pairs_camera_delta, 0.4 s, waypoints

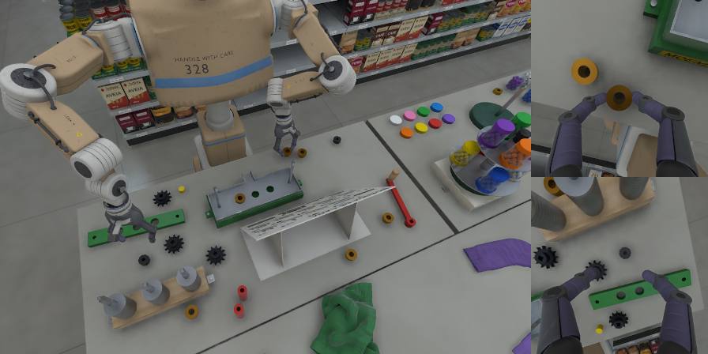R -374 180 818, -4 70 72, -100 -3 -3, 68, tips 0 -43 146, 0 42 147. L 88 -109 1159, 13 69 71, -77 52 -36, 33, tips 0 24 146, 0 -25 146. Base. Camera 944, 3 -54 -84

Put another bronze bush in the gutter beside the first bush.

R: position x=-1 y=+0 z=+0 grip=+1 thumb thumb_x=+0 thumb_y=+0 thumb_z=+0 index index_x=+0 index_y=+0 index_z=+0 | L: position x=-63 y=+46 z=-126 rotation rx=-3.4 ry=+16.1 rz=+22.0 grip=-15 thumb thumb_x=+0 thumb_y=-11 thumb_z=-3 index index_x=+0 index_y=+17 index_z=-5
